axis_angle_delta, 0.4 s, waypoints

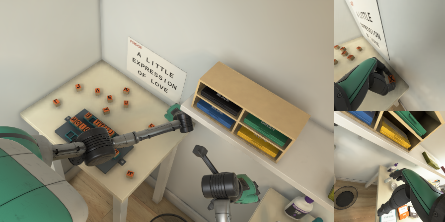R 544 -54 273, 0 0 -100, 100 0 0, 96, tips 15 -12 123, 21 106 124, 4 106 125, -13 107 122, -28 104 102. L 696 378 23, 45 5 -89, 11 -99 0, 10, tips 15 -28 124, 15 -62 126, 6 -44 71, -10 -40 63, -21 -39 56. Base. Camera 132 -235 1060, 39 50 -77, 87 -47 13

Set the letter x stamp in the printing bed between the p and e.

right position: 0.0 0.0 0.0
left position: -0.4 0.2 2.5; rotation: -0.26 0.56 -0.79 0.5; gripper: 0.0; thumb: 0.1 -1.6 -0.5; index: 0.2 1.4 -0.5; middle: 0.0 0.0 -0.4; ring: 0.0 0.0 -0.4; little: 0.0 0.0 -0.3
base: -0.1 0.0 0.0
